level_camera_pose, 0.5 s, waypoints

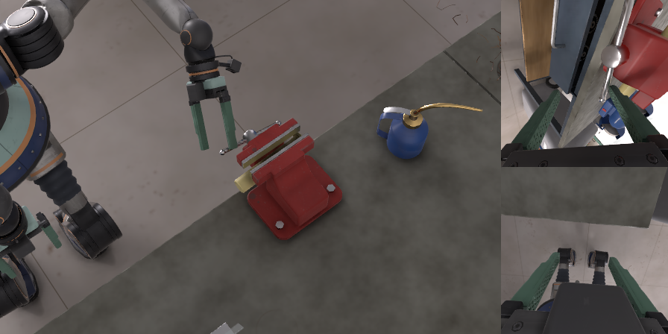R -417 1233 444, 0 100 0, -80 0 -60, 80. L -109 1387 745, 17 59 -79, 71 -63 -32, 80. Camera 2232, -3 90 45, 100 3 0
R396808361500600500420500440080 L473847436517559421571437468080

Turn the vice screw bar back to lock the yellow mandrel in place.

L471850436516560421570437467080
